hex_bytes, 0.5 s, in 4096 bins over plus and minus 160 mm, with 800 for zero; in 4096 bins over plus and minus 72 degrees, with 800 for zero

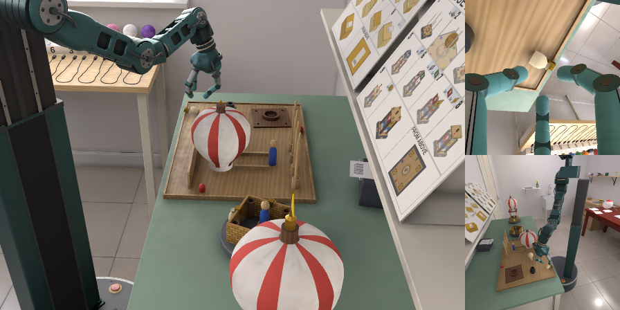R -109 746 1529, -28 96 5, -95 -28 12, 42, tips 0 -29 152, 25 15 153, -25 15 152. Base. Camera 838, 0 54 84, 100 -1 0

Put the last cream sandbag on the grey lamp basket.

80C788984800800800B7A800800800800800800800800800800800800
